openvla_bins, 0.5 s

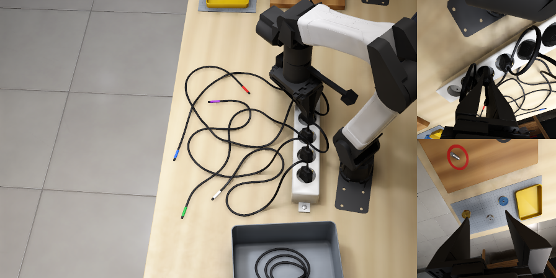R 109 -537 1671, 10 57 81, -20 81 -55, 75. L 217 -59 1404, 7 56 82, -77 56 -32, 13. Camera 2074, -6 -55 -83

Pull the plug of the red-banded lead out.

128 128 128 128 128 128 255 126 104 93 130 126 129 10
